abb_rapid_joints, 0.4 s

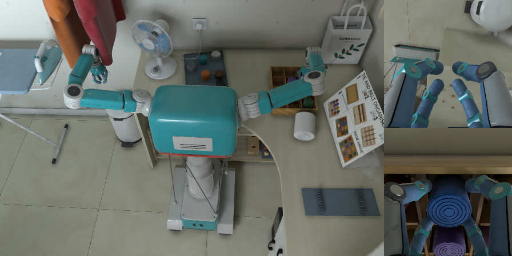R joints 78 94 -89 79 -73 74 43, 443 -599 67, 1 0 -100, -72 69 -1, 57, tips 0 -35 124, 36 0 123, 0 35 124, -34 0 123. L joints 92 126 -82 114 -70 93 60, 279 558 198, -1 1 -100, 60 80 0, 20, tips 0 17 123, 17 0 123, 0 -17 123, -17 0 123. Torso joints 320. Base. Camera -1026 -188 1621, 57 11 -81, 10 -99 -7
T_ROB_R: MoveAbsJ [78.2,94.1,-88.8,79.5,-73.2,73.7,42.9], vmax, fine, tool0;
T_ROB_R: g_MoveTo 56.5;
T_ROB_R: Set_thumb [0.0,-34.8,123.9];
T_ROB_R: Set_index [36.0,0.0,123.3];
T_ROB_R: Set_middle [0.0,35.1,123.6];
T_ROB_R: Set_ring [-34.1,0.0,123.2];
T_ROB_L: MoveAbsJ [91.5,126.5,-82.2,114.2,-70.3,92.5,60.4], vmax, fine, tool0;
T_ROB_L: g_MoveTo 19.8;
T_ROB_L: Set_thumb [0.0,16.6,123.2];
T_ROB_L: Set_index [16.7,0.0,123.1];
T_ROB_L: Set_middle [0.0,-16.6,122.8];
T_ROB_L: Set_ring [-16.7,0.0,123.3];
Set_torso [320.4];
Set_base [0.0,0.0,0.0];

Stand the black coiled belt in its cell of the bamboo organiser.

T_ROB_R: MoveAbsJ [79.0,94.4,-88.3,79.4,-73.3,75.0,43.0], vmax, fine, tool0;
T_ROB_R: g_MoveTo 60.4;
T_ROB_R: Set_thumb [0.0,-37.1,122.8];
T_ROB_R: Set_index [36.7,0.0,123.3];
T_ROB_R: Set_middle [0.0,37.3,123.5];
T_ROB_R: Set_ring [-36.5,0.0,123.1];
T_ROB_L: g_MoveTo 19.7;
T_ROB_L: Set_index [16.6,0.0,123.2];
T_ROB_L: Set_middle [0.0,-16.5,122.9];
T_ROB_L: Set_ring [-16.1,0.0,123.4];
